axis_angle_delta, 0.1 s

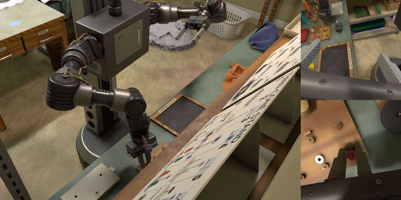R 551 -418 35, 31 -11 -94, -31 -95 0, 19. L 397 89 309, -9 -87 -48, -89 29 -36, 110. Base. Camera 913 -952 980, -41 61 -68, 81 58 4

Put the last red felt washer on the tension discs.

right position: 0.0 0.0 0.0; rotation: -0.90 0.19 -0.38 0.1; gripper: 1.3
left position: 0.0 0.0 0.0
